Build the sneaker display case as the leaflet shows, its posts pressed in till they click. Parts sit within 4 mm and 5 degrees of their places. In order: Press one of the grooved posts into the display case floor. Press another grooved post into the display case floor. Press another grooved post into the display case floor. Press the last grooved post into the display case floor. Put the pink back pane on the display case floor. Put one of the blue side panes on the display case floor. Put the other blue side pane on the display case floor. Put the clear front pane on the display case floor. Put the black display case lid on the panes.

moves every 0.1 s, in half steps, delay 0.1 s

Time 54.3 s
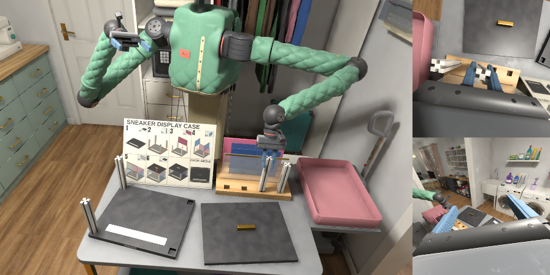C537 R435593511558507419421479442110e342693591 L572691458497591459400500506024e676617552

L427470443500504500500
Re501502499 L410492432500506500500e436482379
L407496429499506499500e429478381
L409492428
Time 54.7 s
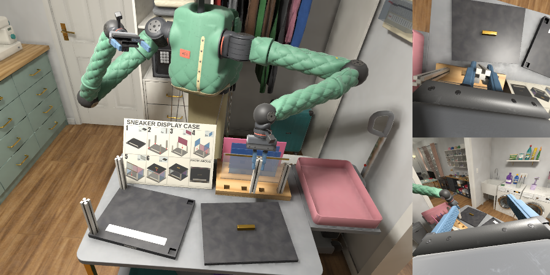C537 R435593510558507419421480442110e342693591 L558686446496591460400500509024e668615535

L409494431499504501500
L407494432499506501500
L410496432e415486404
Re506504500 L409496431499504499500e407486404
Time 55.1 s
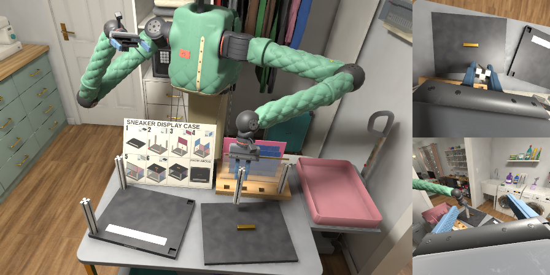C537 R435593510558507419421480442110e342692591 L539686430494591459401500513024e653611514

L407494429500506500500e401488409
L406496428500506500500e404496418
L407494429499506501500e401496424
L406496431497506500500e396496426
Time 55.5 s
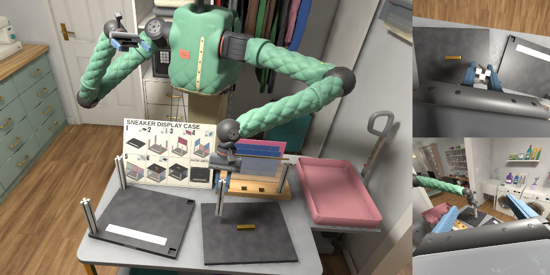C537 R435593510558507419421480442110e342692590 L519686415493591460401500516024e635609497

L410494432497504500500
L409492431500504500500
L407494429500504500500
L407496429499504501500e385510444
